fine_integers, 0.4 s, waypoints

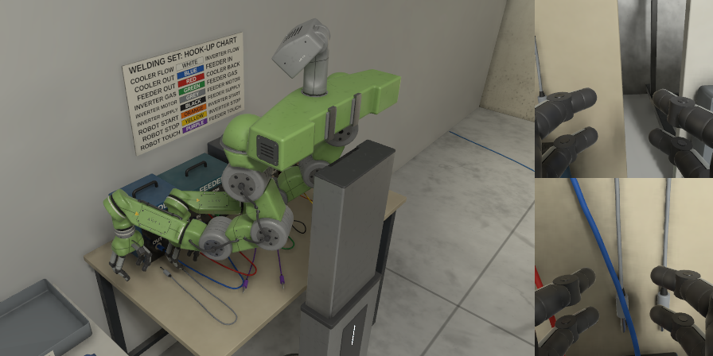R 426 175 76, 0 0 -100, 8 100 0, 43, tips 19 -30 146, 18 30 146, -18 30 146, -18 -30 146. L 428 378 169, 0 0 -100, 8 100 0, 44, tips 19 30 147, 18 -30 146, -18 -30 147, -18 30 147. Base. Camera -636 942 1227, 56 -64 -53, -75 -66 1
42581,17496,7579,1288,31344,-38,4329,1851,-2971,14644,1842,2958,14649,-1842,3007,14638,-1842,-2984,14629,42805,37820,16886,-1209,-31371,69,4405,1870,3023,14655,1842,-2982,14633,-1842,-3016,14650,-1842,3010,14660,0,0,0

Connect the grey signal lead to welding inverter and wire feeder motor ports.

42757,19630,7487,1152,31363,-59,3344,1851,-2471,14644,1842,2458,14649,-1842,2507,14638,-1842,-2584,14629,42846,37778,16866,-1103,-31374,-19,4410,1869,3009,14653,1842,-3048,14631,-1842,-3068,14639,-1842,3023,14654,1,33,0
